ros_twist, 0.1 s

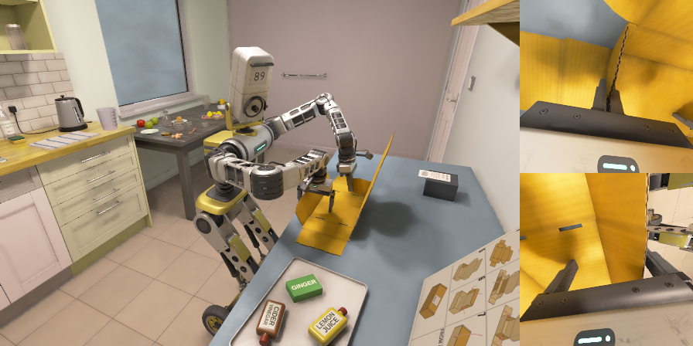R 365 -56 867, -3 15 -99, -100 0 3, 109. L 471 118 882, 22 -1 -97, -5 -100 0, 3. Base. Camera 584 -982 1434, -40 82 -42, 90 43 -2

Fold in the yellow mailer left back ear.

right_twist: {linear: {x: 0.000, y: 0.000, z: 0.000}, angular: {x: 0.00, y: 0.00, z: 0.00}}
right_gripper: {position: 0.110}
left_twist: {linear: {x: -0.002, y: 0.003, z: -0.047}, angular: {x: 0.01, y: 0.06, z: 0.00}}
left_gripper: {position: 0.006}
cmd_vel: {linear: {x: 0.000, y: 0.000}, angular: {z: 0.00}}
